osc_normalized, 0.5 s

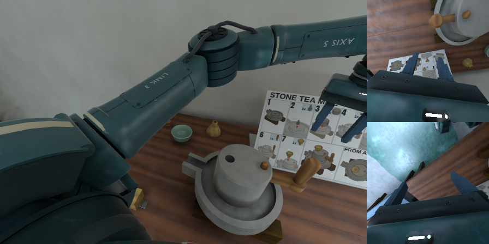R 329 -350 310, 0 0 -100, 0 100 0, 110. L 532 -11 296, -1 2 -100, -2 100 2, 48. Base. Head 42 38. Camera 94 59 540, 58 53 -62, 68 -74 0

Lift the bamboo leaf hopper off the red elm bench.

[0.000, 0.000, 0.000, 0.000, 0.000, 0.000, -1.00, 0.000, -0.001, 0.003, 0.000, 0.000, 0.000, 0.13, 0.048, 0.048, -0.028, 0.000, 0.000]
